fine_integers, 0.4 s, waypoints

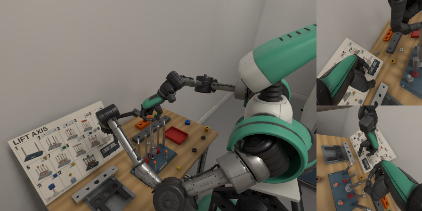R 488 105 1020, 0 -1 -100, 90 43 -1, 0, tips 19 35 107, 19 55 108, 6 45 62, -10 43 56, -22 42 51. L 605 218 962, 0 0 -100, -71 70 0, 19, tips 15 -23 124, 15 -70 125, 6 -43 74, -10 -40 66, -22 -39 60. Base. Camera 160 678 1498, 39 -77 -51, -89 -46 1
48782,10460,101983,16747,26482,-191,0,1880,3547,10659,1861,5499,10829,650,4531,6247,-999,4322,5580,-2207,4203,5088,60525,21784,96194,12087,-28940,26,1853,1487,-2336,12391,1524,-7043,12497,607,-4335,7404,-972,-4031,6628,-2162,-3876,5969,0,0,0

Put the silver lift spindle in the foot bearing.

49035,10666,101961,16771,26534,-73,9,2056,4867,9941,2142,4196,9939,651,4535,6242,-1010,4339,5568,-2128,4112,5090,60483,21788,96228,12106,-28974,23,1825,1502,-2368,12389,1509,-7012,12490,668,-4338,7356,-979,-4059,6542,-2143,-3878,5978,24,14,-6
